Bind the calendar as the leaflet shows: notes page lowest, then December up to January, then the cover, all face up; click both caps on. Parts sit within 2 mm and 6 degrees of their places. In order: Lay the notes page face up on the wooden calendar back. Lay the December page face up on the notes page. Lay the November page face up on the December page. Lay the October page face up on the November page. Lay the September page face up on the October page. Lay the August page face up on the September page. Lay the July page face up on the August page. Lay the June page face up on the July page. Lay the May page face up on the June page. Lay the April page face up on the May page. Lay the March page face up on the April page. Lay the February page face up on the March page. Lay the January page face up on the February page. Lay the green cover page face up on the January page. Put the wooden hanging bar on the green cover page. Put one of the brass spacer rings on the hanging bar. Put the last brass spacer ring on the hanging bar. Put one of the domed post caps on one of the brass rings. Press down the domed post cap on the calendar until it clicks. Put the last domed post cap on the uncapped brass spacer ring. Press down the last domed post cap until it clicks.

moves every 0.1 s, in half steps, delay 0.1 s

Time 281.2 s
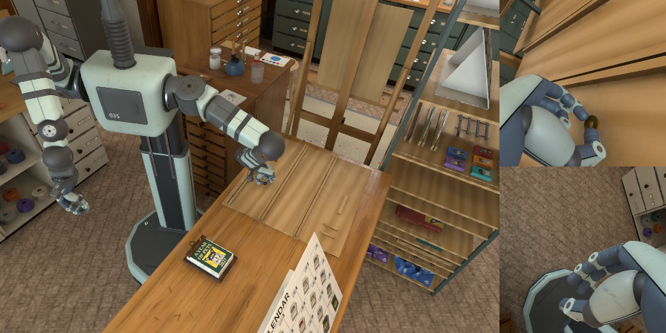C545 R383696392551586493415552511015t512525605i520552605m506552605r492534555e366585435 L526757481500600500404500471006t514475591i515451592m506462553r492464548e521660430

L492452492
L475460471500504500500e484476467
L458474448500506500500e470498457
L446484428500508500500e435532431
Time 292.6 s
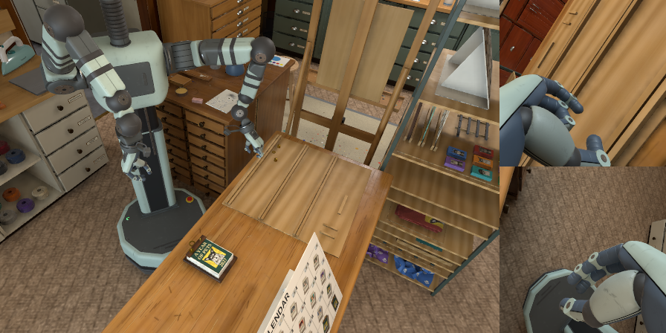C545 R420696430547586522423552463015t512525605i520552605m506552605r492534555e383585456 L513739505499600501423499564018t514482591i514439592m506464563r492466556e514627521

L530508537498540499500
L528508534501540498500
L528508534501538498500
L530508537500538500500
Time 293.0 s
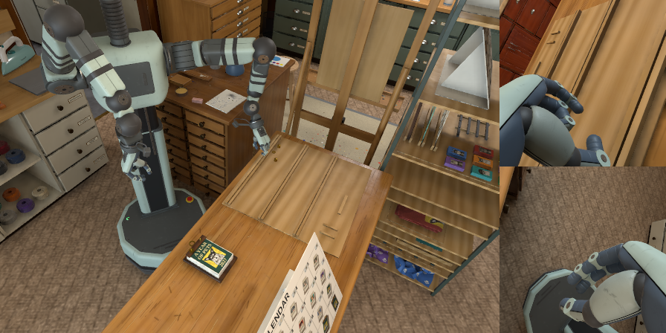C545 R420696430547586522423552462015t512525605i520552605m506552605r492534555e383585456 L520741512499600500445500583018t514482591i514439592m506464563r492466556e516630526

L530508537500538500500
L530508537500538500500
L530508535500538500500
L530508537500538500500
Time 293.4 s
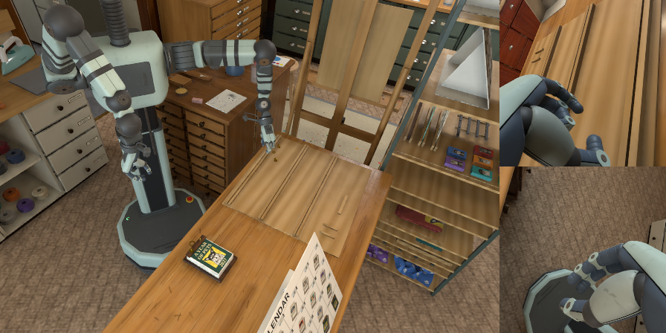C545 R420696430547586522423552463015t512525605i520552605m506552605r492534555e383585456 L527743520499600500470500596018t514482591i514439592m506464563r492466556e516634531

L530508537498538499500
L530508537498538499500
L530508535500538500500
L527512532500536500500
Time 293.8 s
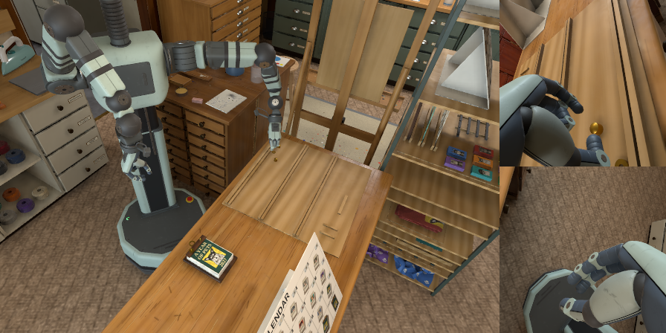C545 R420696430547586522423552463015t512525605i520552605m506552605r492534555e382585456 L534746528499600500499500600018t514482591i514439592m506464563r492466556e516640538

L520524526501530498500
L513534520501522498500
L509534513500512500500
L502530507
